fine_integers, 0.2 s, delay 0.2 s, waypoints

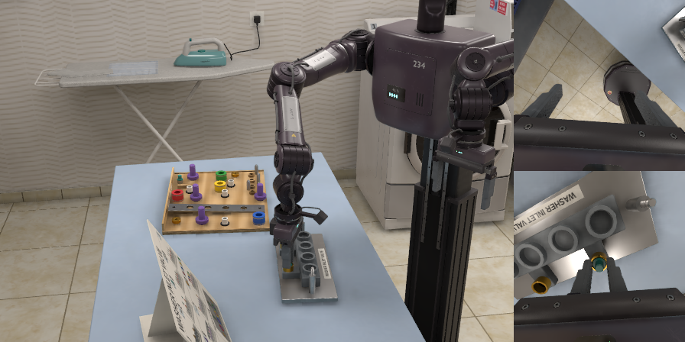R 554 -32 922, 0 0 -100, 87 50 0, 21. L 401 346 1197, 0 0 -100, 0 -100 0, 110. Base. Camera 1603 1031 1861, -60 -68 -42, -74 67 -2
55372,-3184,92209,-15694,-27191,52,2149,40086,34621,119656,31403,8,-37,11000,0,0,0

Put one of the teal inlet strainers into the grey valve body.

55357,-3316,93554,-15677,-27204,87,1951,40073,34614,119651,31411,3,-11,11000,-34,4,-1
